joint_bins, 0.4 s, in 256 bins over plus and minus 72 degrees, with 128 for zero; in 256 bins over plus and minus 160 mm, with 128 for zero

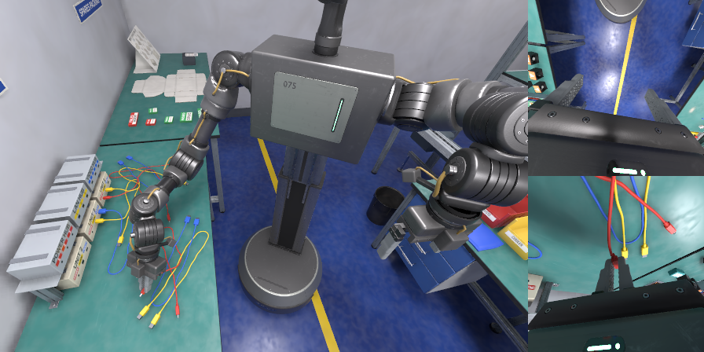R joints 18 22 -7 82 -47 -62 57, 586 -345 70, 45 -1 -89, 4 100 1, 10. L joints 133 44 -118 133 -73 24 -157, 401 293 452, 0 0 -100, -48 88 0, 110. Torso joints 927. Camera 735 75 883, -67 -21 -71, -35 93 5

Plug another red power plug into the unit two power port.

132 132 129 114 159 120 140 0 128 128 128 128 128 128 128 255 128
